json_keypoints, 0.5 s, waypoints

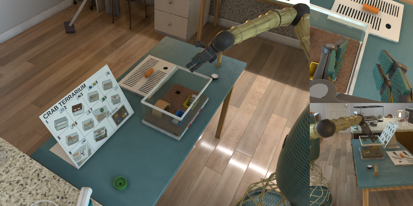R 732 -229 211, 58 0 -81, 0 -100 -1, 59. Base. Camera 303 890 1102, 36 -61 -71, -86 -51 0
{"arm": {"points": [662.8, -229.2, 308.9, 732.6, -189.3, 211.5, 732.2, -268.3, 210.8]}, "base": [0.0, 0.0, 0.000]}

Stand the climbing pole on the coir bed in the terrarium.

{"arm": {"points": [612.8, -416.5, 286.0, 685.7, -379.5, 191.2, 686.8, -450.9, 191.1]}}
